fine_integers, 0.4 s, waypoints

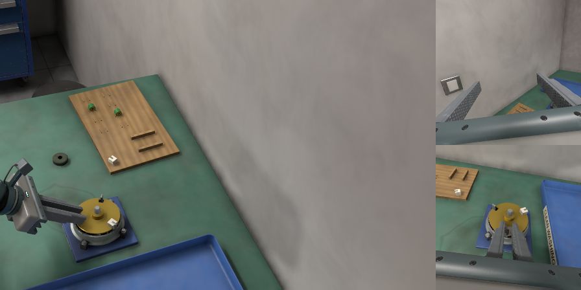R 426 -548 78, 75 -18 -63, -23 -97 0, 15. L 559 -12 463, 55 -83 -7, -83 -55 6, 128. Camera 18 -1344 1222, 51 49 -71, 77 -63 12
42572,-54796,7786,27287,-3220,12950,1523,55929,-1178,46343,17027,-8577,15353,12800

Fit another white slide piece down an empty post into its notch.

42659,-54751,7521,27346,-3048,13023,929,55899,-1190,46321,17013,-8574,15360,12800
